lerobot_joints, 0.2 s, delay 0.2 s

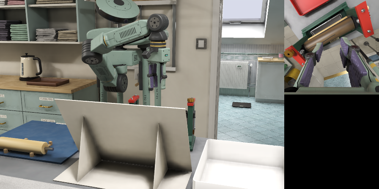R joints 1 122 -77 77 -60 108 108, 592 359 1114, -1 0 -100, -40 -92 1, 40. Torso joints 618. Base. Camera 1814 730 1358, -92 -33 -22, -34 94 -1
{"j1.pos": 1.2, "j2.pos": 121.8, "j3.pos": -76.9, "j4.pos": 76.6, "j5.pos": -59.8, "j6.pos": 108.3, "j7.pos": 107.7, "grip.pos": 33, "t1.pos": 617.6, "forward.pos": 0.0, "left.pos": 0.0, "turn_left.pos": 0.0}

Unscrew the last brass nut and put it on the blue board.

{"j1.pos": -21.7, "j2.pos": 121.4, "j3.pos": -90.0, "j4.pos": 51.4, "j5.pos": -64.5, "j6.pos": 108.8, "j7.pos": 121.8, "grip.pos": 33, "t1.pos": 617.6, "forward.pos": 0.0, "left.pos": -0.2, "turn_left.pos": 0.0}
